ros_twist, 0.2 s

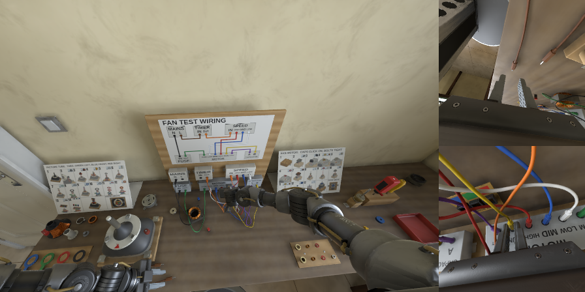R 620 -95 65, 65 0 -76, 0 100 0, 11. L 233 223 64, 8 -57 -82, 99 14 0, 28. Base. Camera 130 -6 865, 75 -6 -66, -7 -100 0

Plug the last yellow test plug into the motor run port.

right_twist: {linear: {x: 0.031, y: -0.003, z: 0.004}, angular: {x: 0.00, y: 0.00, z: 0.00}}
right_gripper: {position: 0.000}
left_twist: {linear: {x: 0.000, y: 0.000, z: 0.000}, angular: {x: 0.00, y: 0.00, z: 0.00}}
left_gripper: {position: 0.028}
cmd_vel: {linear: {x: -0.002, y: 0.000}, angular: {z: 0.00}}
